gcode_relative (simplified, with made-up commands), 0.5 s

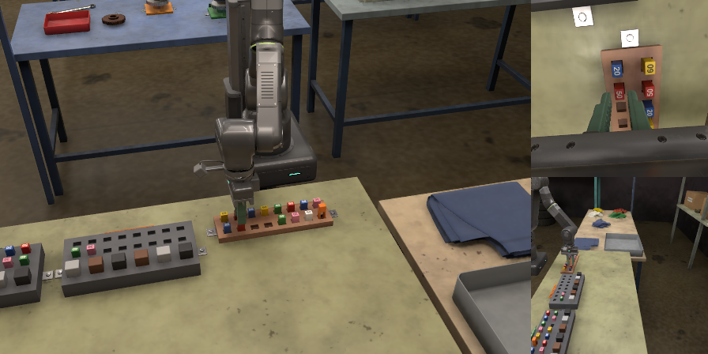R 428 -152 61, 0 0 -100, -100 1 0, 21. Base. Camera 1478 -339 971, -78 18 -60, 23 97 0

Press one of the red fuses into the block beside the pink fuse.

G91 G1 X0.5 Y0.0 Z-13.2
